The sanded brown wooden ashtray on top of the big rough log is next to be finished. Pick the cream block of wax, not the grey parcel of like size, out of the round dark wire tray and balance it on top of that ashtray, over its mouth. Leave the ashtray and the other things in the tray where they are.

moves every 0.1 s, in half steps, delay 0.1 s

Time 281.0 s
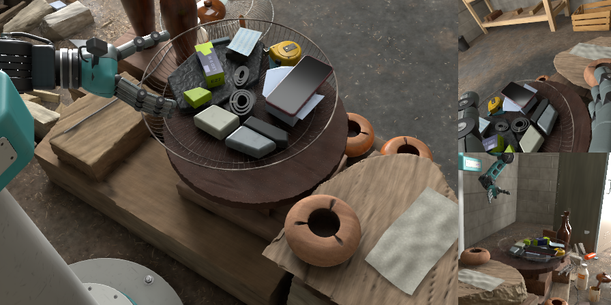C556 R466649391595527517508529405106t500436622i519562623m500562623r481562623

hold
R504508509501500504500t500502501i500499500m500499500r500499500
R509518525502502511500t500509504i500496502m500496502r500496502
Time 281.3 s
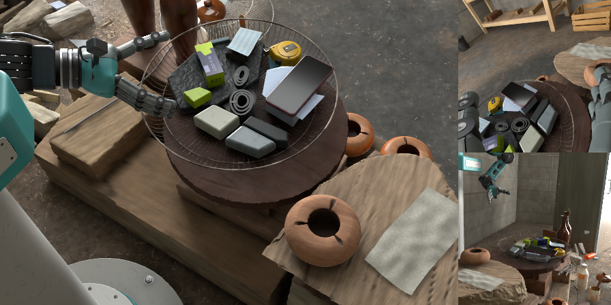C556 R466649392595527517508529405106t500436622i519562623m500562623r481562623

R514534540504504519500t500503500i500497500m500497500r500497500
R518550549506508528500t500503499i500496500m500496500r500496500
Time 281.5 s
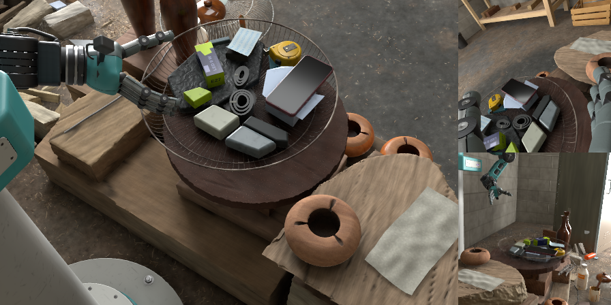C556 R467651395593532516506530405106t500439623i519561624m500561624r481561624

R517560553507510534500
R515562551508510537500t500501498i500497499m500497499r500497499
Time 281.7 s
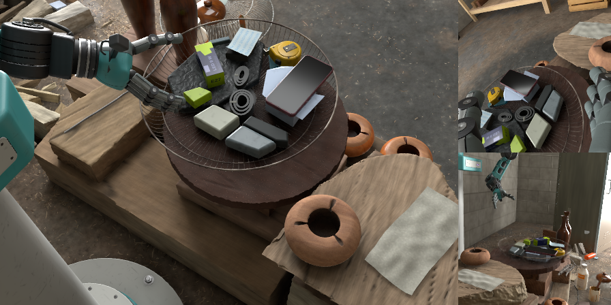C556 R470659401589544513497533406101t500441623i519557624m500557624r481557624

R512560546508510537500t500502499i500497499m500497499r500497499
R513560542506512536500t500503499i500496499m500496499r500496499
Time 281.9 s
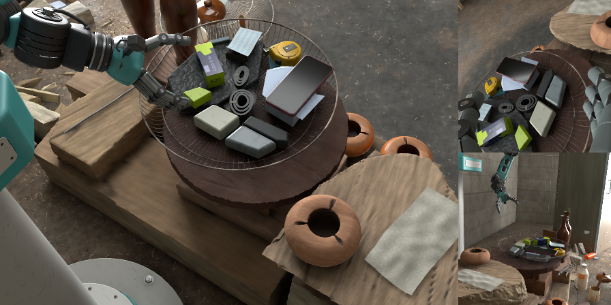C556 R471664405584552512491535407099t500442622i519556624m500556624r481556624

R512560539504512538500t500504500i500496500m500496500r500496500
R513560536504514538500t500504500i500495500m500495500r500495500
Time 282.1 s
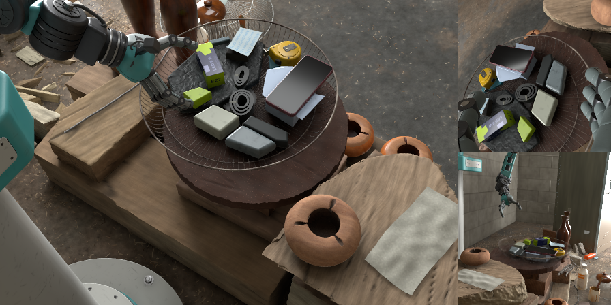C556 R472671409578562509483535408095t500444622i519554623m500554623r481554623

R513562534504516538500t500505500i500495500m500495500r500495500
R513564532504516536500i500495500m500495500r500495500
